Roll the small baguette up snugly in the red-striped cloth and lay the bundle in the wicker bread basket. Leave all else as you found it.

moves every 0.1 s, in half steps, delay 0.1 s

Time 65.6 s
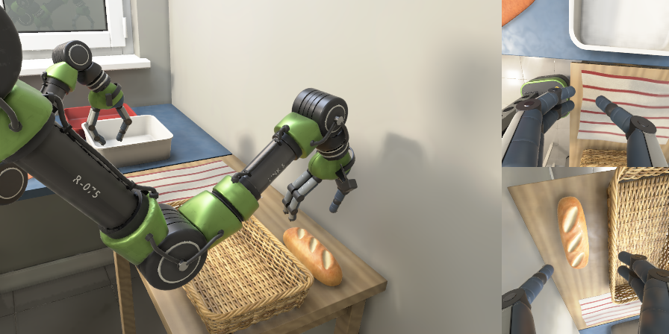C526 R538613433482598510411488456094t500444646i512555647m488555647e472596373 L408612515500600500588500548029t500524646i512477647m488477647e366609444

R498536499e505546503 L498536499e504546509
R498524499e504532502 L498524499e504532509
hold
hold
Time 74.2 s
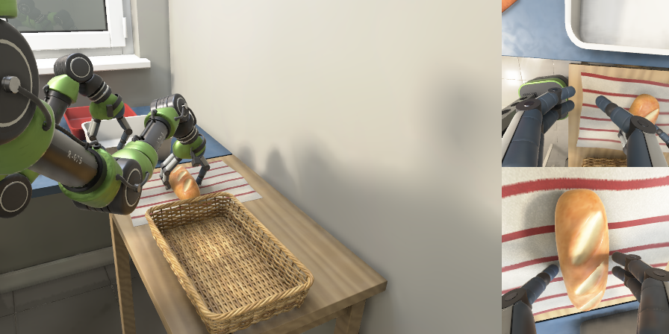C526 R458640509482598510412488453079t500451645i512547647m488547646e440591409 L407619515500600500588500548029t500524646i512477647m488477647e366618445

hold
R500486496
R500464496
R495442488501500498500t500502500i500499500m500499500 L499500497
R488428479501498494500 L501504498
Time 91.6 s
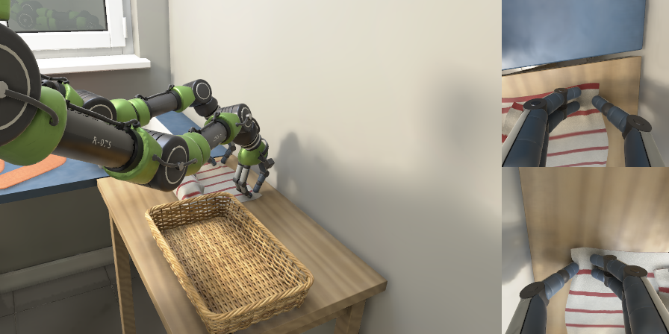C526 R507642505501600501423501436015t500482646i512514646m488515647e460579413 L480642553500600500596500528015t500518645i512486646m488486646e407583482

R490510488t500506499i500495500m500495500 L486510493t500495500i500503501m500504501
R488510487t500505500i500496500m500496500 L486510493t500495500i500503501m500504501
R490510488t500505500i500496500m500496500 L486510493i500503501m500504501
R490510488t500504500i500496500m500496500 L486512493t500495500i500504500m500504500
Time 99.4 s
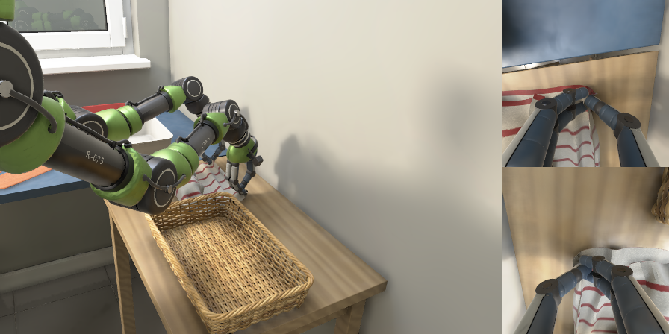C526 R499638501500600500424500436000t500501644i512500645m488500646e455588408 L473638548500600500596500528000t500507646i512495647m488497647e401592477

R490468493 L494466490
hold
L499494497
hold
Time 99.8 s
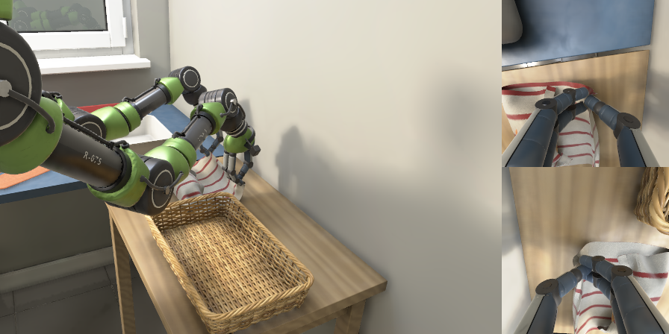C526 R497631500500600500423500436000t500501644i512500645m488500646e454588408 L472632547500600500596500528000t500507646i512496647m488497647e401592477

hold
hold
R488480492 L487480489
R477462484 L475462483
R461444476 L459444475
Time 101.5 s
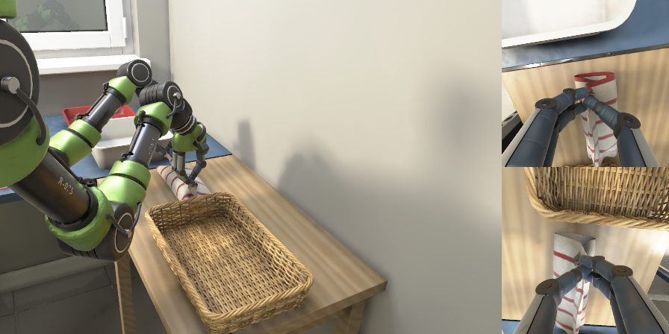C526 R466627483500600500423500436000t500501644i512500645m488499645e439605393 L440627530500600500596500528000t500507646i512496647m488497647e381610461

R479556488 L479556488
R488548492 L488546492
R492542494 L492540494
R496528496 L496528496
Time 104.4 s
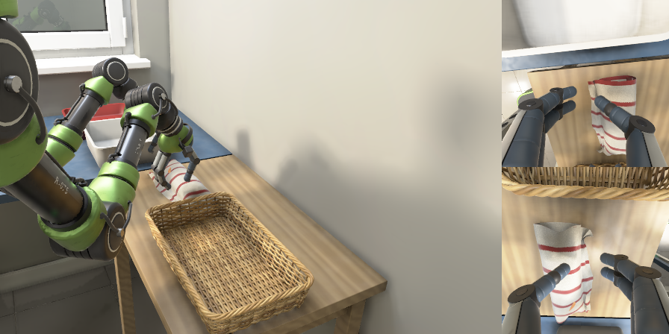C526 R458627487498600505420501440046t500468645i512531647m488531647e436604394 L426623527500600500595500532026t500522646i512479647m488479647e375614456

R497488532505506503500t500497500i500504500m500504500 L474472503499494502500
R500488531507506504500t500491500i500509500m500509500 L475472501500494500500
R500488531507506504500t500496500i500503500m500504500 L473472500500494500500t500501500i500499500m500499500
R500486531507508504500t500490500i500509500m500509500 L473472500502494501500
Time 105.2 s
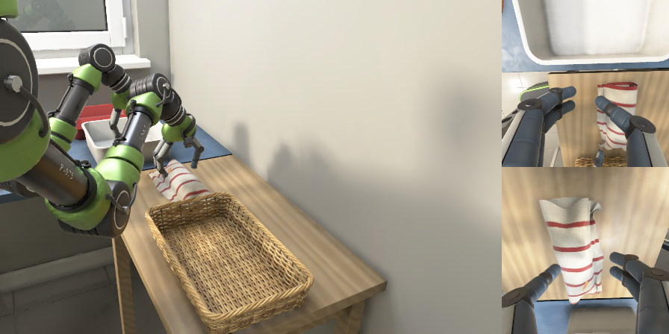C526 R457623499495599511415501447075t500453646i512545647m488545647e437598402 L418615528500600500592500539028t500523646i512478647m488478647e374613459

R499490529505506503500t500497500i500504500m500504500 L475474501500494500500t500501500i500499500m500499500
R499490529505508503500t500490500i500510500m500510500 L475474501500494500500
R498488530505508503500t500496500i500504500m500504500 L475474501500494500500
R498490526505506503500t500492500i500508500m500508500 L478476500
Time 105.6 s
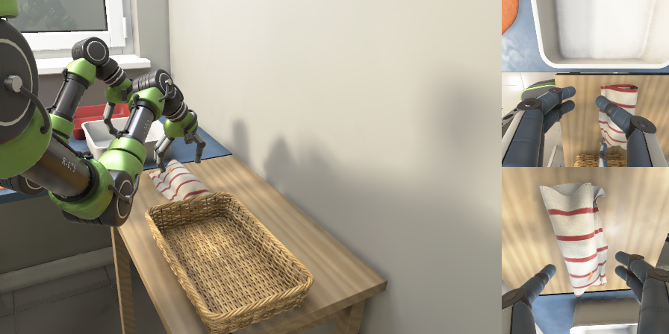C526 R457622504493599513413501451090t500446646i512553647m488553647e437595406 L414611528500600500591500542029t500524646i512477647m488477647e373612461

R498492521504504502500 L482480500500496500500
hold
R500496504502502501500
hold
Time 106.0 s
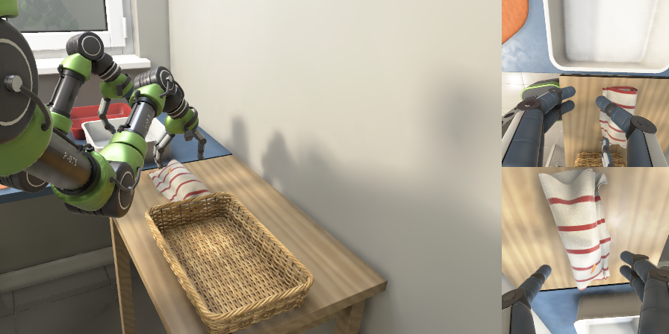C526 R457621508492599515412500453102t500440646i512559647m488559647e437592408 L411608529500600500590500544030t500524646i512477647m488477647e373612462

hold
hold
R503516499500496500500
R506536501500492500500
R509560500500488500500
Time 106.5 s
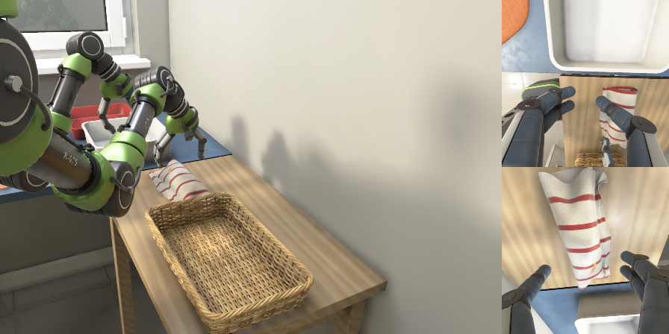C526 R457621508492598516412500453102t500440646i512559647m488559647e437592409 L411608529500600500590500544030t500524646i512477647m488477647e373612463

R509572500500488500500
R505574498
R503568499t500503500i500497500m500497500
R501556498t500504500i500496500m500496500
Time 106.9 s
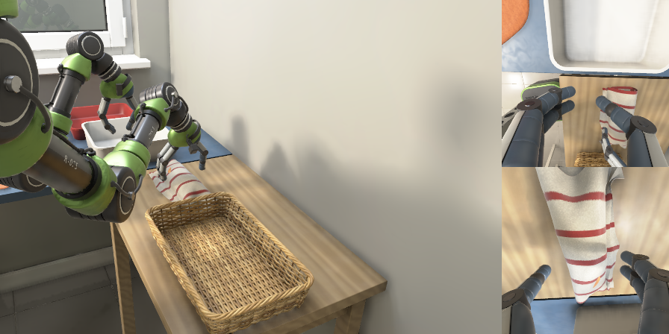C526 R458632508491599514415500447102t500440646i512559647m488559647e438594407 L411608529500600500590500544030t500524646i512477647m488477647e373612463

R499544497t500504500i500496500
R499526497t500504500i500496500m500496500
Rt500504500i500496500m500496500
R499502497t500504500i500496500m500496500
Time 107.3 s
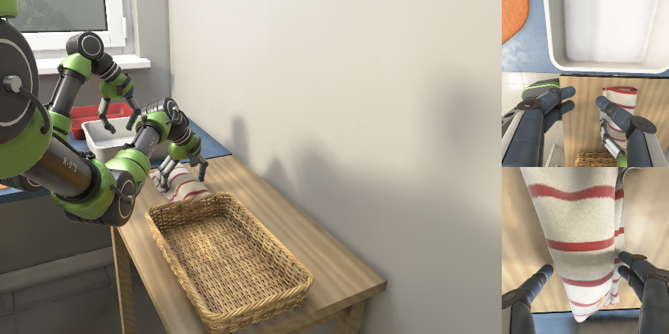C526 R458640509491599515415500447094t500444646i512555647m488555647e438595405 L411608529500600500590500544030t500524646i512477647m488477647e373612463

Rt500504500i500496500m500496500
Rt500504500i500495500m500496500
Rt500504500m500496500
Rt500504500i500495500m500496500
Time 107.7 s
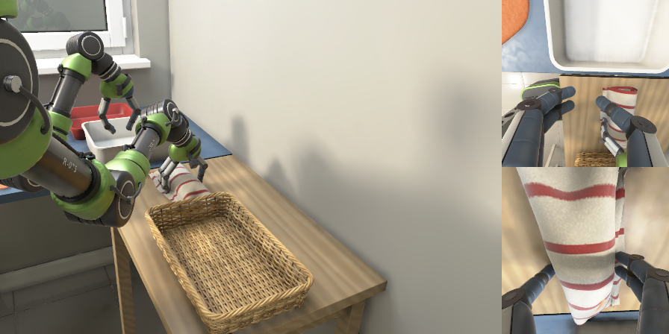C526 R458641509491599515415500447085t500448646i512550647m488551647e438595405 L411608529500600500590500544030t500524646i512477647m488477647e373612463

Rt500504500i500495500m500496500
Rt500504500i500495500m500496500
Rt500505500i500495500m500496500
Rt500505500i500495500m500495500
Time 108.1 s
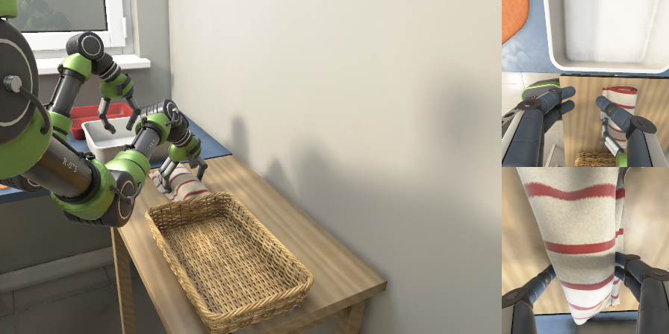C526 R458641509491599515415500447076t500453646i512545647m488546647e438595405 L411608529500600500590500544030t500524646i512477647m488477647e373612463

Rt500505500i500495500m500495500
Rt500505500i500495500m500495500
Ri500495500m500495500
Rt500500499
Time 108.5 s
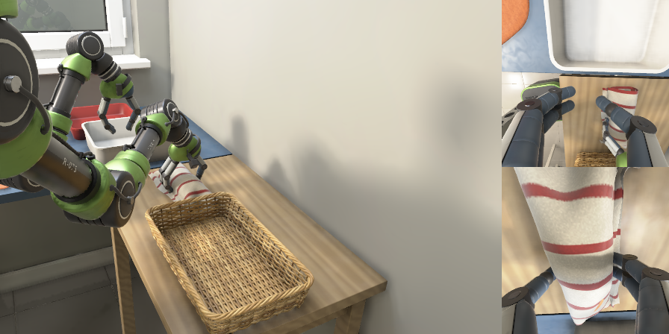C526 R458641509491599515415500447069t500456646i512541647m488543647e438595405 L411608529500600500590500544030t500524646i512477647m488477647e373612463

R501496498
R501480498i500495500
R501460498i500495500m500495500
R499438497t500501501
R500424496i500495500m500495500
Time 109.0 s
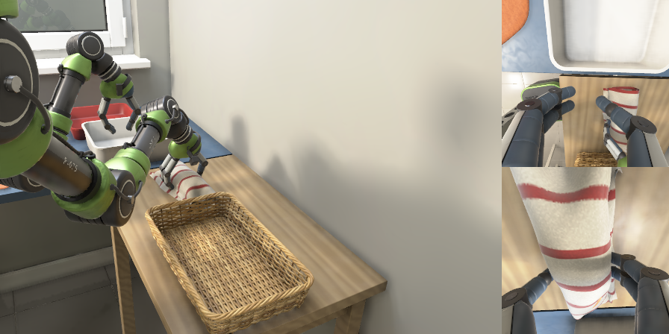C526 R458636509491599515415500447069t500454645i512539647m488540647e438594406 L411608529500600500590500544030t500524646i512477647m488477647e373612463

R499414497
R499412497t500501500i500495499m500495499
R499424497t500500499i500495500
R499440497m500495500
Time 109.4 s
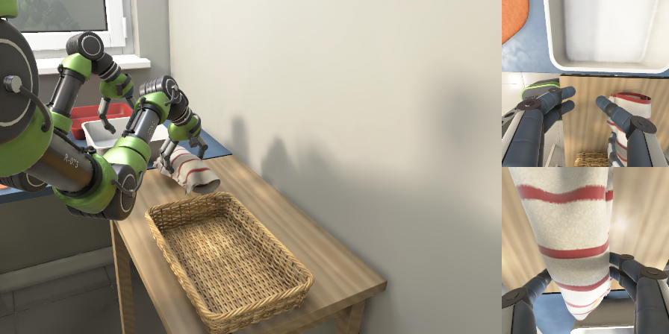C526 R458624509491598515415500447069t500452646i512537647m488539647e438593408 L411608529500600500590500544030t500524646i512477647m488477647e373612463

R499462497i500495500m500495500
Rt500501501i500494500m500495500
Rm500495500
R500496496m500494500
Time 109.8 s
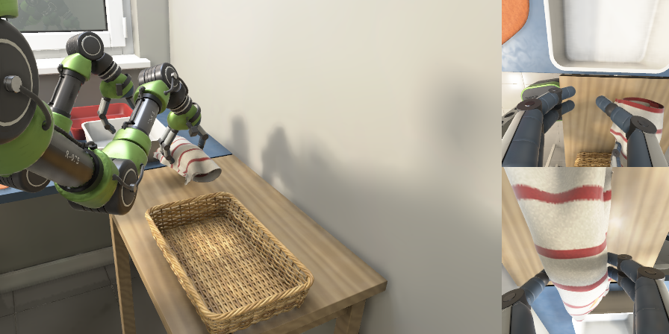C526 R458619509491599515415500447069t500449645i512535647m488536647e438591409 L411608529500600500590500544030t500524646i512477647m488477647e373612463

Rt500501500i500494499
Rt500501500i500494499m500494499
Rt500501500i500494499m500494499
Rt500501500i500494499m500494499
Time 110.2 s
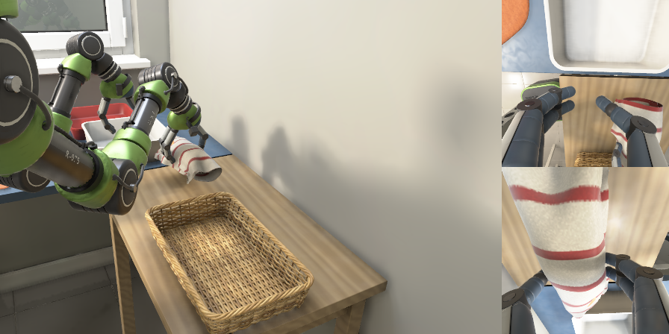C526 R458618508491599515415500447070t500446645i512532647m488534647e438591409 L411608529500600500590500544030t500524646i512477647m488477647e373612463

hold
Rt500501500i500494499m500494499
hold
Ri500494500m500494500
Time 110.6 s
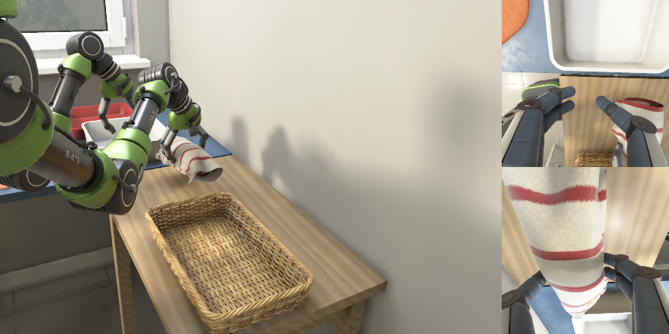C526 R458618508491599515415500447070t500444645i512530647m488532647e438591409 L411608529500600500590500544030t500524646i512477647m488477647e373612463

hold
hold
Rt500503501i500493499m500493499
hold
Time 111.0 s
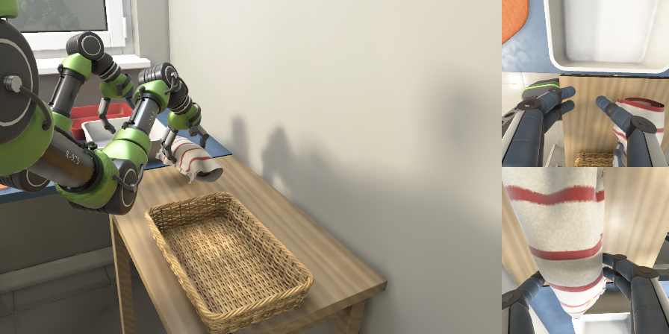C526 R458618508491599515415500447070t500442645i512529647m488530648e438591409 L411608529500600500590500544030t500524646i512477647m488477647e373612463

R504494488497500496500t500503501i500493499m500493499
R512484470489498490500t500502501i500493499m500493499
R523474445480498486500
R536464415475498483500i500493499m500493499
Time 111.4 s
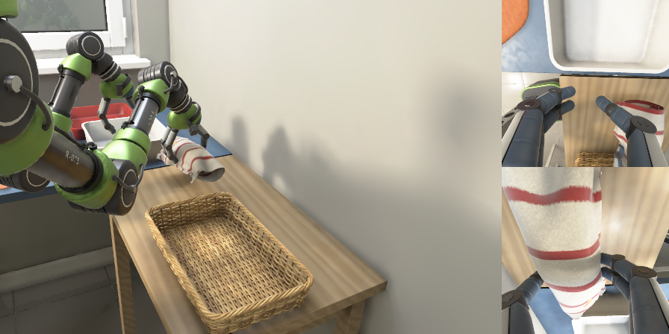C526 R460617506494599512415501447070t500440645i512526647m488528647e438591409 L411608529500600500590500544030t500524646i512477647m488477647e373612463

R546464394478500487500t500502500i500493499m500493499
R556466378487502494500
R560474371496502503500t500505501i500497499m500497499
R561480365506502510500t500510502i500495498m500494498
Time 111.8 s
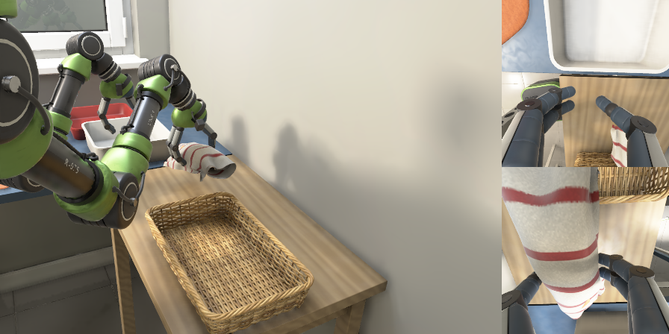C526 R467612489500600501415501447070t500437644i512523647m488525647e440595405 L411608529500600500590500544030t500524646i512477647m488477647e373612463

R559484364512502513500t500515502i500492497m500492497
R560488362516502513500
R557490363515504510500
R557494363513504509500
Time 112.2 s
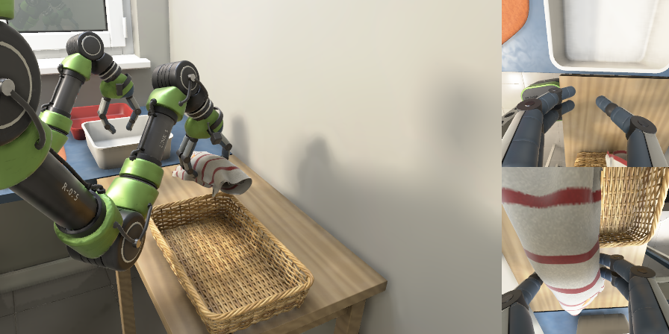C526 R477610468494599508415499448069t500439645i512524647m488526647e445605391 L411608529500600500590500544030t500524646i512477647m488477647e373612463

R556498365511504505500
R558502366
R557508368504504502500
R558514370
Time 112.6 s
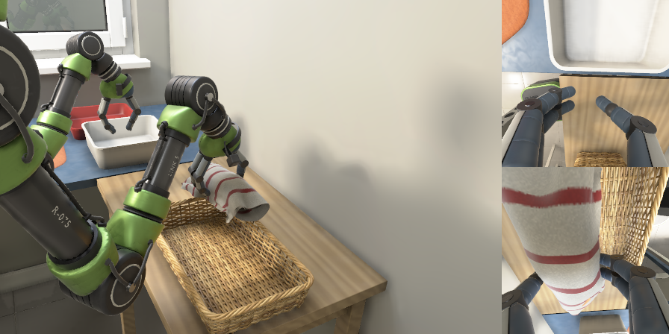C526 R487610446491599515414500449069t500439645i512524647m488527647e447613375 L411608529500600500590500544030t500524646i512477647m488477647e372612463

R552530383501502498500
R540554411501502498500
R526578444
R516594472
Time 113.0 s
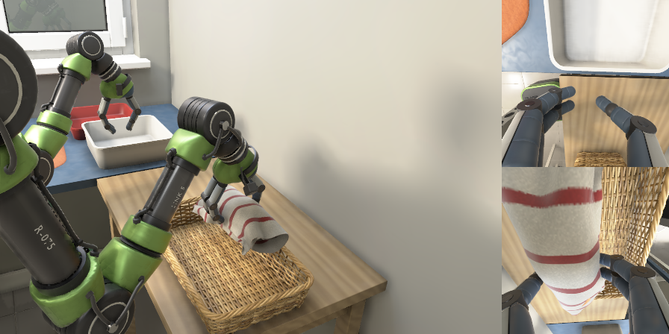C526 R495616429491598516413500451069t500439645i512524647m488527647e446617362 L411608529500600500590500544030t500524646i512477647m488477647e372612463

R504594488
R493580492
R483564489 L499498497
R473548487
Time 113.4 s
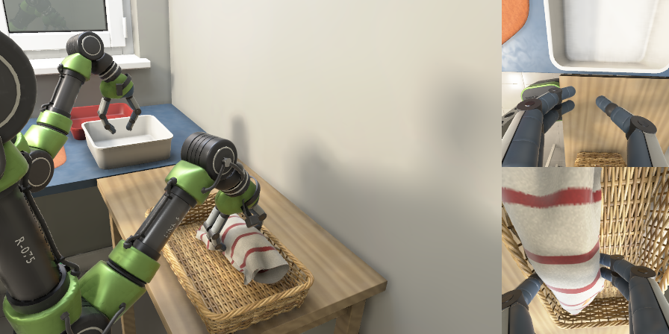C526 R496630426491598515413500451069t500439645i512525647m488527647e439620352 L411608529500600500590500544030t500524646i512477647m488477647e372612463

R470540485
R470534485
R476528486
hold
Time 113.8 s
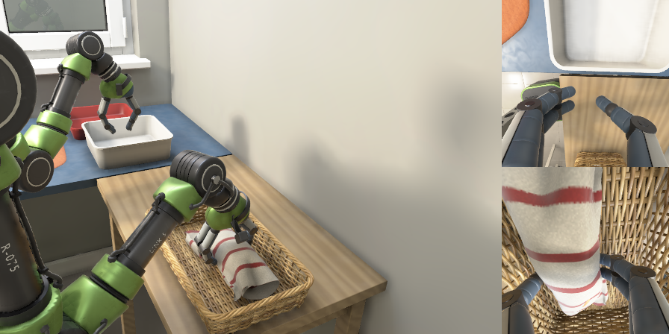C526 R491637424492598515413500451069t500439645i512525647m488526647e434621346 L411608529500600500590500544030t500524646i512477647m488477647e373612463

hold
hold
R498500499m500491498
hold
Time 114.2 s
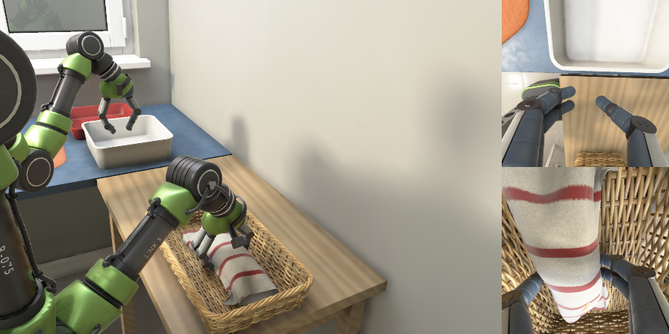C526 R490639424492598516413500451069t500439645i512525647m488526647e432621344 L411608529500600500590500544030t500524646i512477647m488477647e373612463

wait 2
Ri500491498
Rt500511502i500498500m500498500
Rt500509501i500514501m500513501
Rt500506501i500525500m500524500
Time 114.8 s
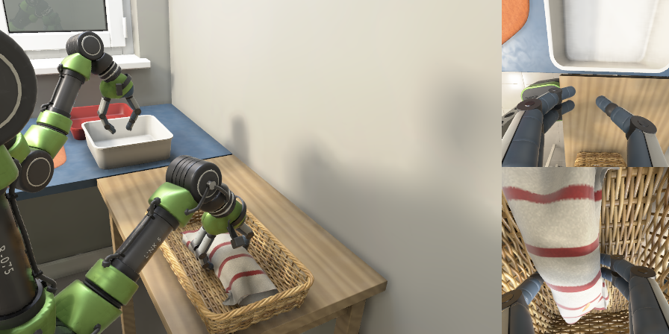C526 R490639424492598515413500451069t500441645i512526648m488528647e432621344 L411608529500600500590500544030t500524646i512477647m488477647e373612463

Ri500527499m500524499
hold
Ri500509499m500508499
hold
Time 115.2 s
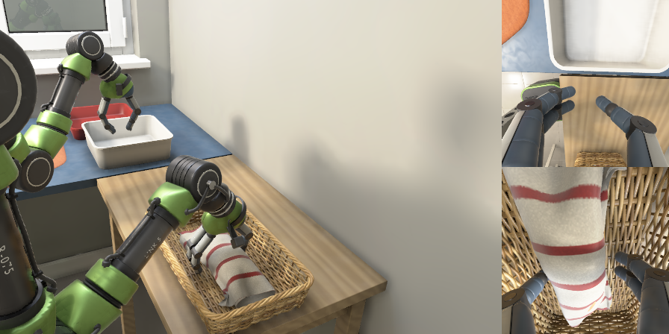C526 R490639424492598515413500451089t500446646i512552647m488552647e432621344 L411608529500600500590500544030t500524646i512477647m488477647e373612463

R499498497
R499482497
R499462497
R501442498
R501428498
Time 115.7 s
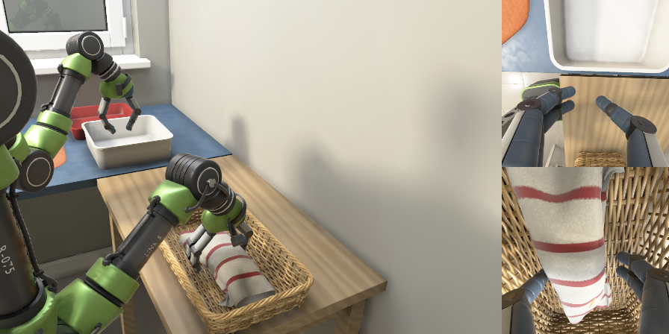C526 R490637424492598515413500451090t500446646i512553647m488553647e433621345 L411608529500600500590500544030t500524646i512477647m488477647e373612463

R501412498
R498398499
R498388499
R499386497
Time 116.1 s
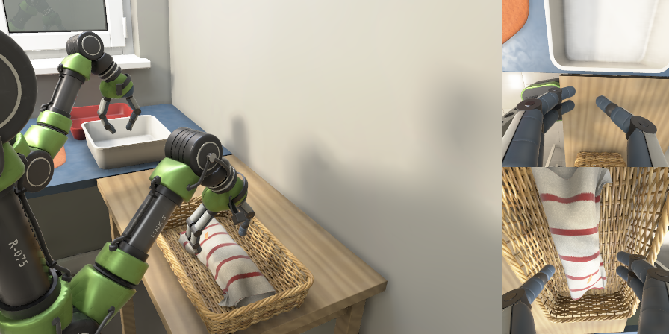C526 R490621424492598516413500451090t500446646i512553647m488553647e440620353 L411608529500600500590500544030t500524646i512477647m488477647e373612463

R499400497
R499422497
R499452497
R499476497
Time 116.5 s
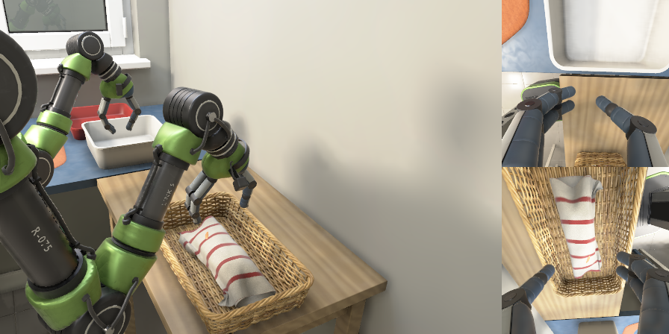C526 R490607424492598516413501451090t500446646i512553647m488553647e445617361 L411608529500600500590500544030t500524646i512477647m488477647e373612463

hold
hold
R499498497
hold
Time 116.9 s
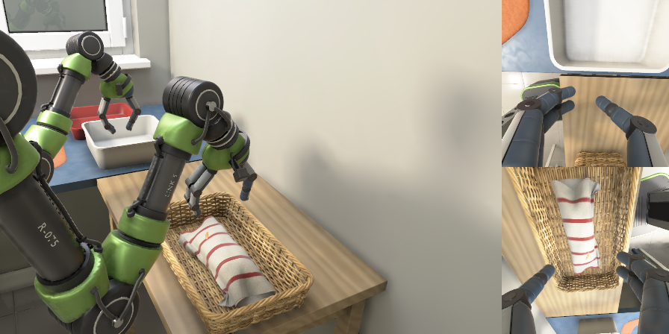C526 R490604424492598515413500451090t500446646i512553647m488553647e447617363 L411608529500600500590500544030t500524646i512477647m488477647e372612463

hold
hold
hold
hold
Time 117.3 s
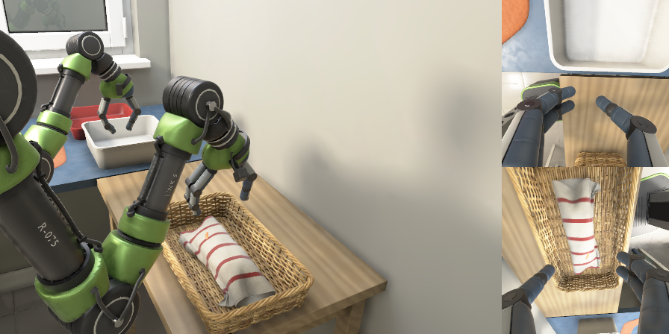C526 R490604424492598515413500451090t500446646i512553647m488553647e447616363 L411608529500600500590500544030t500524646i512477647m488477647e372612463

hold
hold
hold
hold
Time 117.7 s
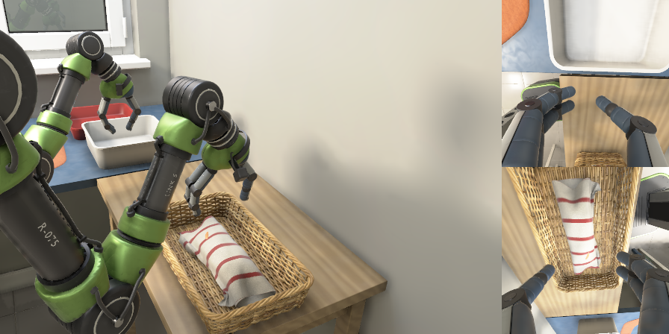C526 R490604424492598515413500451090t500446646i512553647m488553647e447616363 L411608529500600500590500544030t500524646i512477647m488477647e372612463

done
